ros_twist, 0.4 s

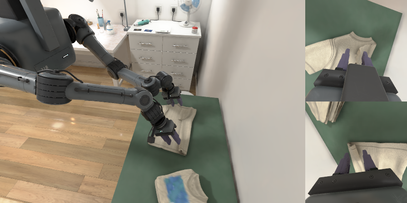R 748 -66 65, 52 6 -86, -85 -5 -52, 40. L 693 188 66, 35 25 -90, 93 7 37, 40. Base. Camera 818 -486 715, -28 67 -69, 93 37 -1

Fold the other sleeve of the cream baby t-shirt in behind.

right_twist: {linear: {x: -0.065, y: -0.004, z: 0.016}, angular: {x: -0.03, y: 0.28, z: 0.00}}
right_gripper: {position: 0.040}
left_twist: {linear: {x: -0.058, y: -0.010, z: 0.006}, angular: {x: -0.13, y: 0.11, z: -0.03}}
left_gripper: {position: 0.040}
cmd_vel: {linear: {x: 0.000, y: 0.000}, angular: {z: 0.000}}
